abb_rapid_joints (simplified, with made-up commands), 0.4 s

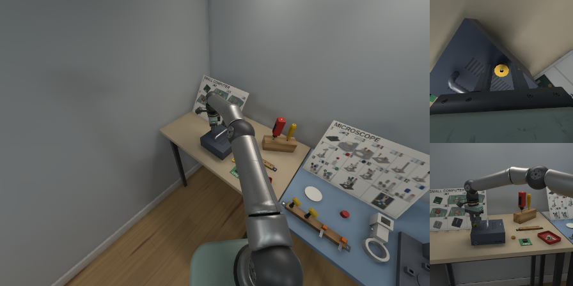R joints 0 71 26 36 -25 76 -76, 760 96 91, 0 0 -100, 100 2 0, 34. Torso joints 588. Head -5 46. Camera 13 144 741, 69 -6 -72, -8 -100 0
MoveAbsJ [-0.2,71.5,25.5,35.5,-24.8,76.3,-76.1], v10, fine, tool0;
g_MoveTo 34.5;
Set_torso [588.3];
Set_head [-4.6,45.9];

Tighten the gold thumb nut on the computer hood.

MoveAbsJ [1.6,72.4,32.0,35.4,-30.8,77.3,-129.6], v80, fine, tool0;
